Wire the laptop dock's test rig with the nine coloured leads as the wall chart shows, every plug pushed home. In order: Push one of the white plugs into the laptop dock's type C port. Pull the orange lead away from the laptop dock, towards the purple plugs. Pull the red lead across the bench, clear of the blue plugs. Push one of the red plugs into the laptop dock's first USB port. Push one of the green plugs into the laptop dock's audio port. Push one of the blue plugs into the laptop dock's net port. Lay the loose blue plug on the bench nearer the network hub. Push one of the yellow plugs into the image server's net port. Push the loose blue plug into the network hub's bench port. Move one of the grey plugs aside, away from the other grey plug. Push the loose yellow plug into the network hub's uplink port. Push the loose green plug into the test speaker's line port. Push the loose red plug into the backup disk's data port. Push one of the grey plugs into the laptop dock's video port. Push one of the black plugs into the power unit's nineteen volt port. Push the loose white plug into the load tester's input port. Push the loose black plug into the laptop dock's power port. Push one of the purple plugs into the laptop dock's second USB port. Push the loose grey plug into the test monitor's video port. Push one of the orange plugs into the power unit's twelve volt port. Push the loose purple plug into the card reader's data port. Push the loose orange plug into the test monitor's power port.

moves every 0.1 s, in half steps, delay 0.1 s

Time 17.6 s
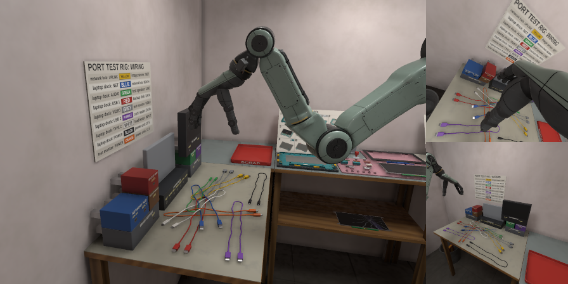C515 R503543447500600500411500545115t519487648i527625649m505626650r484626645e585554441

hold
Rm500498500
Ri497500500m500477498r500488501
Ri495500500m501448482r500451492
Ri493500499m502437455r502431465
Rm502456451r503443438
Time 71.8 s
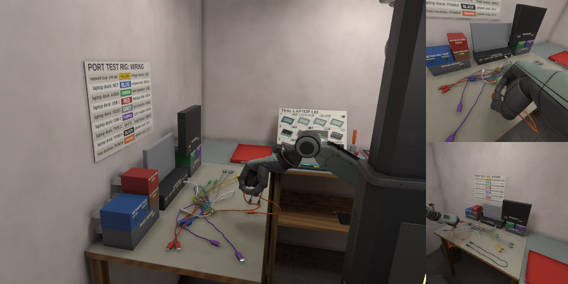C515 R528605460458587474446500584000t523547629i525561630m508554576r486552567e647588425

R440518447502458496500
R437520444502456496500
R441520446501456498500
R459522454501460498500
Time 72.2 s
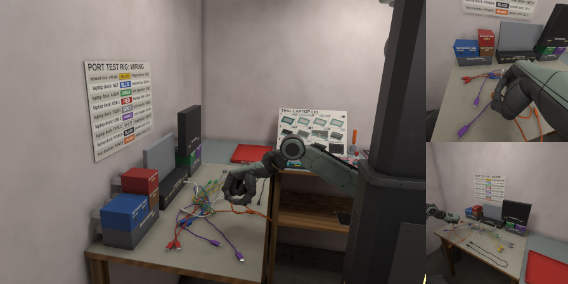C515 R516609448471589464422500563000t523547629i525561630m508554576r486552567e634590429

R483524464503466499500
R509534469503466499500
R530546472502464501500
R542552475502462501500
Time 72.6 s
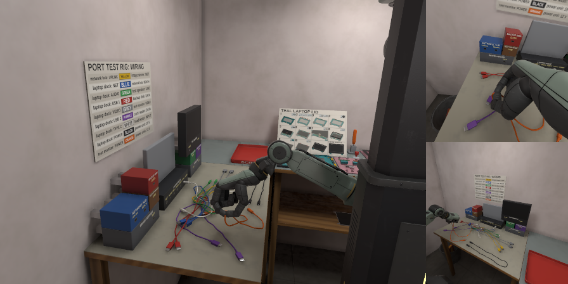C515 R514616439483590460408500539000t523547629i525561630m508554576r486552567e633590430

R546552481503462499500
R548546495501468498500
R549540508500474500500
R546534514500478500500
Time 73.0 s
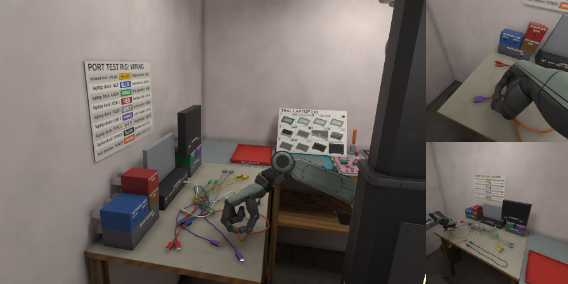C515 R525627437494591458401500514000t523547629i525561630m508554576r486552567e638590427

R539528515500482500500
R529520513500488500500
R518514508499494497500
hold
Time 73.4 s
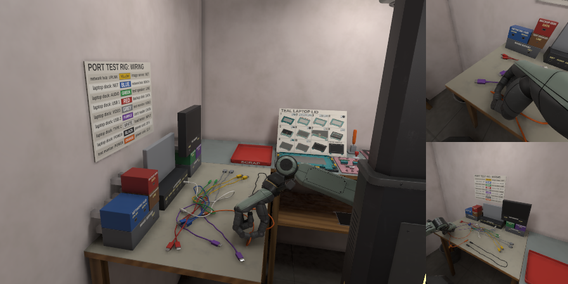C515 R533633439498590457400499502000t523547628i525561630m508554576r486552567e639590425

R501500503501498498500
hold
R500500500
hold
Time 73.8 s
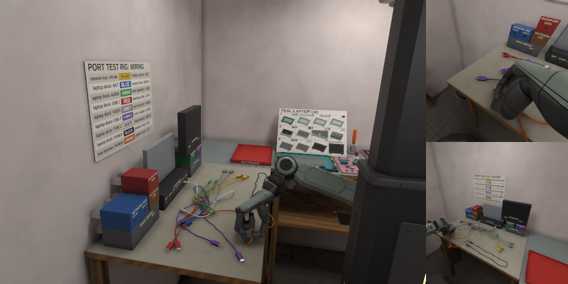C515 R534633440500591458400501501000t523547628i525561630m508554576r486552567e638590425

hold
hold
hold
hold
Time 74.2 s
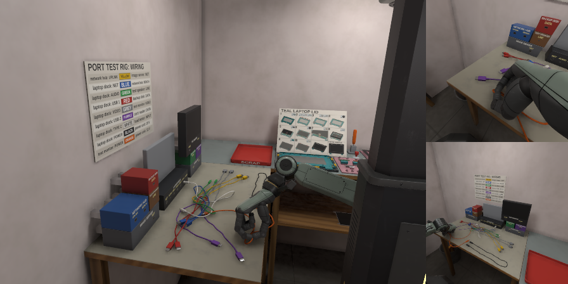C515 R534633440500591458400501501000t523547628i525561630m508554576r486552567e638590425

Rt500503498i501497498m500500502r500499502
Rt500498499i500505499m500500505r500498506
Rt500493500i499511500m500500508r500497510
Rt499493500i498511500m500498510r500499508
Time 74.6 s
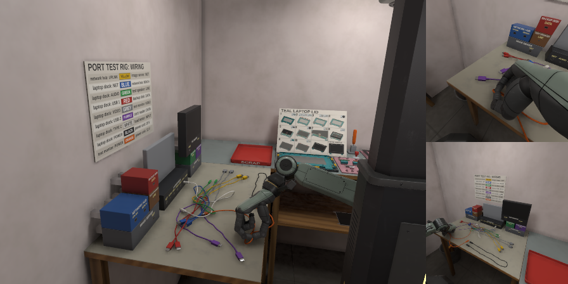C515 R534633440500591458400501501000t523546628i525565630m508554580r487550571e638590425

Rm499499508r500499506
Rt500498500
Rr500499502
Ri500499500m500500501
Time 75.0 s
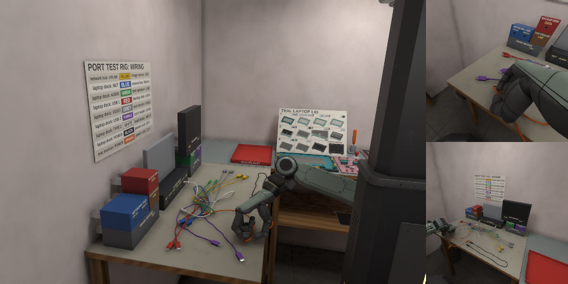C515 R534633440500591458400501501005t522539628i524574630m508552589r487549579e638590425

hold
hold
R502494501
R501488503
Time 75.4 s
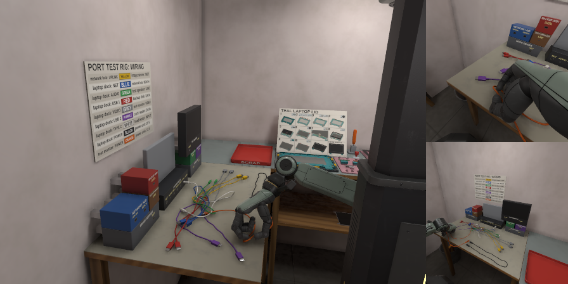C515 R534633440500591458400501501004t522539628i524573630m508552589r487548580e638590425

R495480515500504500500
R490472533500510500500
R481470557500520500500
R473472576503528499500
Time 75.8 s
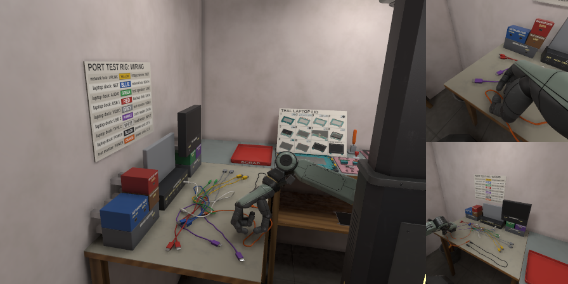C515 R532628445497591458400500507004t522539628i524573630m508552589r487548580e635590426

R470480587501532498500
R468488593501536498500
R465494594502540501500
R464498596502540501500
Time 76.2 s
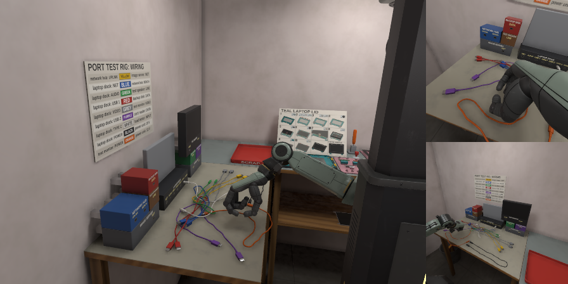C515 R525624465487591460405501532004t522539628i524573630m508552590r487548580e628591431

R464506596502538501500
R464512596502538501500
R464516596502538501500
R465522594504536502500
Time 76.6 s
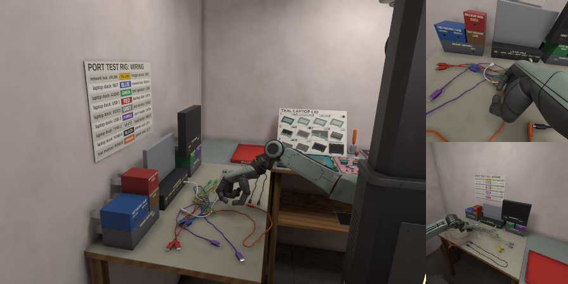C515 R517626486476590465419501558004t522539628i524573630m508552590r487548580e620590438

R468530587504534502500
R472536579502530501500
R479534558502520501500
R487528534504512502500
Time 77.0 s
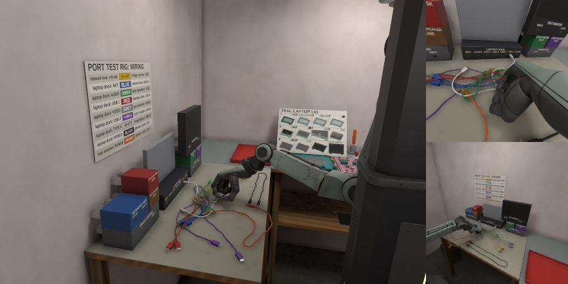C515 R509633506468590471435501576004t522539628i524573630m508552590r487548580e614589444

R494520513
R497512501
hold
R500502500
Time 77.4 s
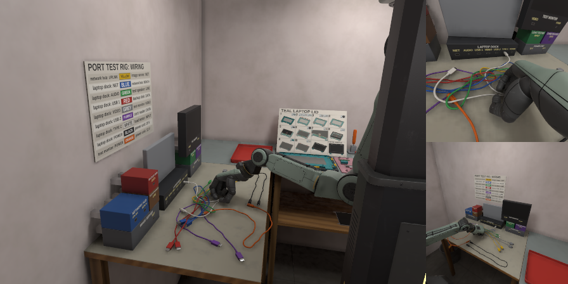C515 R508636508467590473436499577004t522539628i524573630m508552590r487548580e613589444

hold
hold
R501502498499502497500
R503504499t500504500i501496500
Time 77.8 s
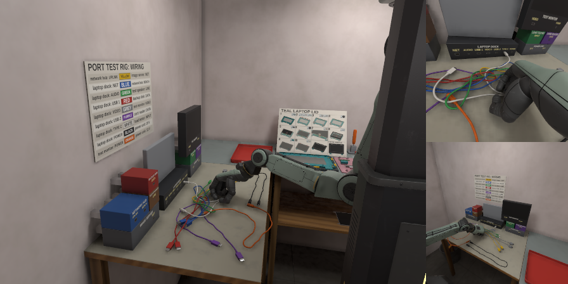C515 R508636508467591473437500578004t522539628i524573630m508552590r487548580e613589444

hold
Rt500504500i500495500
Rt500503500i500496500
R500498500t500503500i500496500
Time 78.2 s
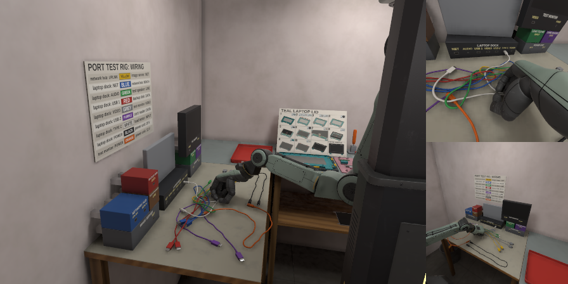C515 R509636508468591473437500578000t522545628i525567631m508552590r487548580e613589444

R501494503t500503500i501495500
R504490511t500503500i501495500
R508490521t500504500i501495499
R510490526t500504500i500495499
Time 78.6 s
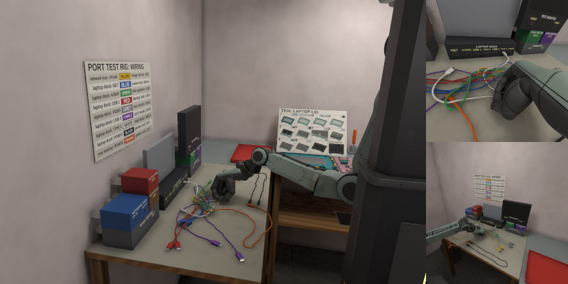C515 R510634511468591473437500578000t522547629i525563631m508552590r487548580e613589445

R507494518t500504500i500496499
Rt500505500
hold
Rt501506499
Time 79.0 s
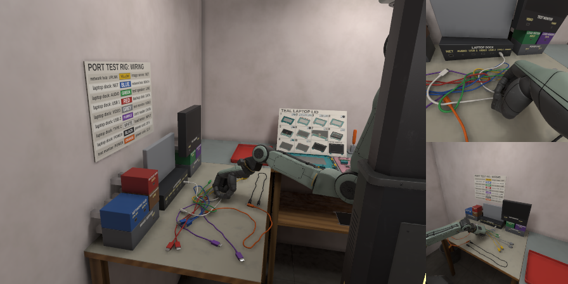C515 R510634513468591473437500578000t522549630i525563632m508552590r487548580e612588446

Rt501503497m500500499
Rt501506496i501494496m500500497r500500497
Rt501508495i502492495m500500496r500500496
Rt501508496m500500496
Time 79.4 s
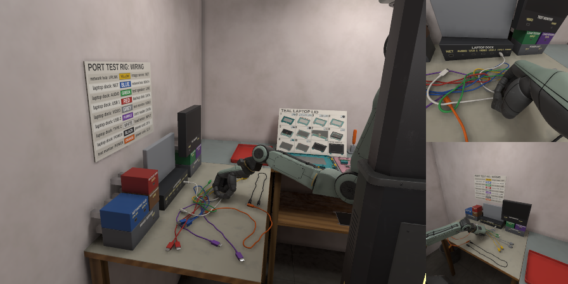C515 R510634513468591473437500578000t522549629i525563632m508552587r487548577e612588446

Rm500500496r500500497
Rm500500496r500500497
Rm500500496r500500497
Rm500500496r500501497
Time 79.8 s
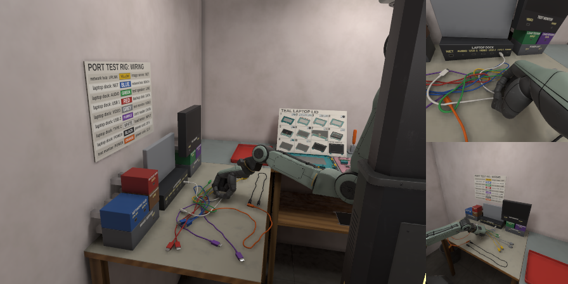C515 R510634513468591473437500578000t522549629i526563632m508552581r487548573e612588446

Rm500500496r500501497
Rm500500497r500501497
Rm500501497r500501497
Rr500501498
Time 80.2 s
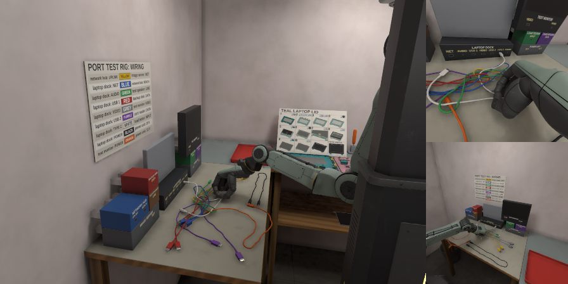C515 R510634513468591473437500578000t522549629i526563632m508553577r487550569e612588446

Rm500501499r500502498
hold
hold
hold
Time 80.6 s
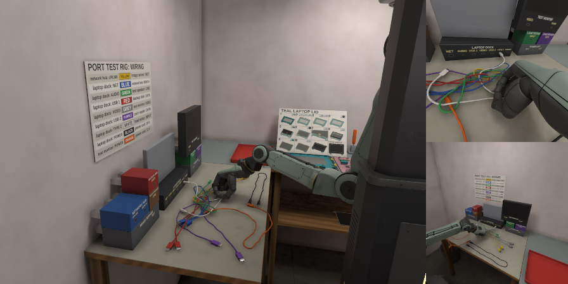C515 R510634513468591473437500578000t522549629i526563632m508554576r487552567e612588446

hold
hold
hold
hold
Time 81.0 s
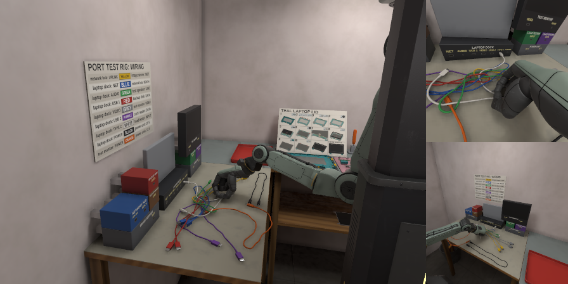C515 R510634513468591473437500578000t522549629i526563632m508554576r487552567e612588446

hold
hold
hold
hold
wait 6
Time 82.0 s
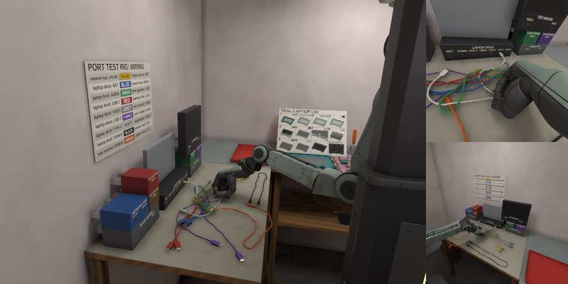C515 R510634513468591473437500578000t522549629i526563632m508554576r487552567e612588446

hold
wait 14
R502496510500498500500
R507494523500494500500
R514492543499488502500
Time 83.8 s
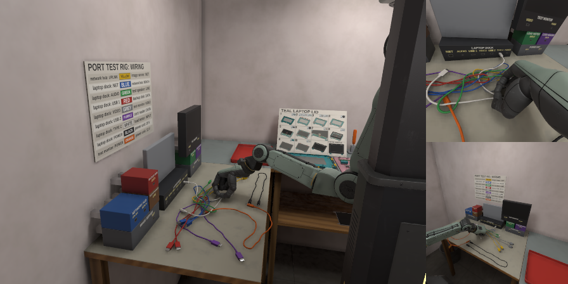C515 R511633515468591473436500576000t522549629i526563632m508554576r487552567e611588448

R518490563499482502500
R525486587500478500500
R532484606500478500500
R533484609500482500500
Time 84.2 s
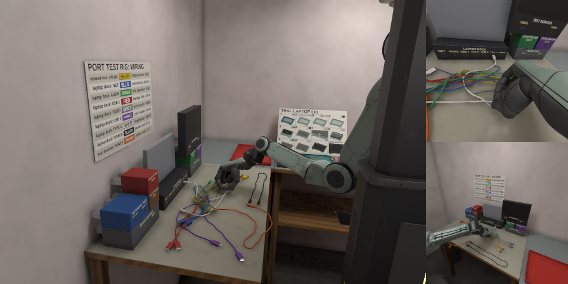C515 R517630533472590468424500566000t522549629i526563632m508554576r487552567e606583463

R533488600500486500500
R527490582501490498500
R523492562501492498500
R515494541t501504498i500497498r500500501
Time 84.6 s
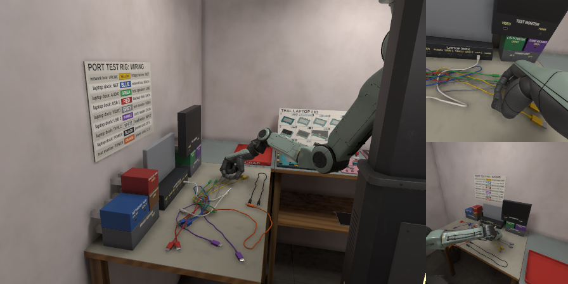C515 R523628551475590465419500558000t522549629i526563632m508554576r487552567e603575480

R508496526502498501500t501502499i500499499m500499504r500499504
Rm500499506r500498506
R501498503t500502498i500498498m500499507r500498506
Ri500498498
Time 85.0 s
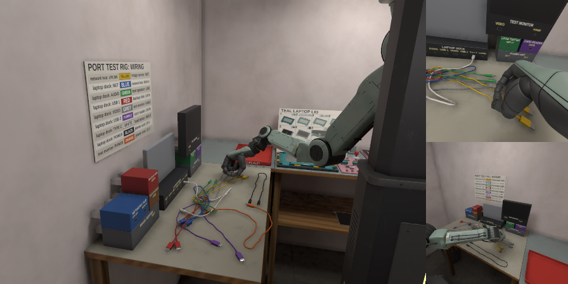C515 R524628555475590465418500557000t522549629i525564631m508552583r487549574e603573483

hold
Rm500501500
Rm500500499r500500499
Rm500500499
R499498497t500498499i500502499m500500501r500500501
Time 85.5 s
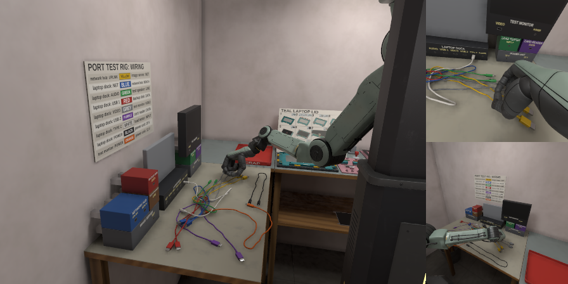C515 R524628555475591465418500558000t522549629i525564631m508552583r487549574e603573483

R497494492t500492500i499508500m500500503r500499504
R488488467t500489500i499511500r500499505
R480486437500498500500m500500503r500499504
R471490411499496502500i499504500m500500504r500500502
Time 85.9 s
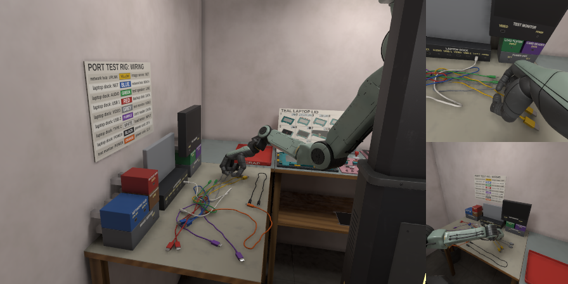C515 R522626547475591466418500557005t522539628i524574631m508552586r487548579e603577477

R464494397497496501500
R462500392497494501500
R462506394497492503500t501500500
R464516397497488501500
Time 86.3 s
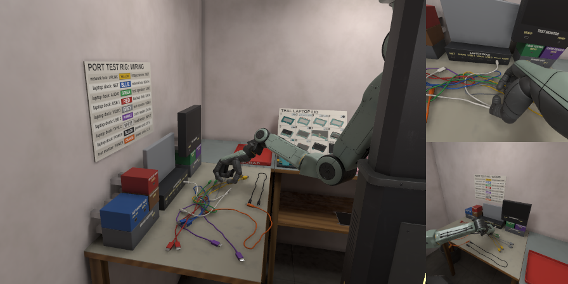C515 R513626524476590464416499554007t522538628i524575631m508552589r487548580e605583462

R467526402498486499500t500501500
R470536408498486499500
R475544417501488498500
R486540443503492499500
